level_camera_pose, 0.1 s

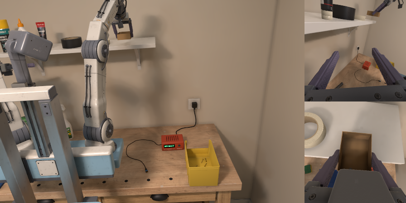R -162 178 1305, 1 78 63, 100 0 -1, 70. L -662 289 1223, 90 7 42, 42 -25 -87, 80. Camera 894, -3 41 91, 100 7 0
R459544576501578563600500499070 L334572556590507542542475413080

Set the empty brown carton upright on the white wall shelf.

R460546584501578563600500499068
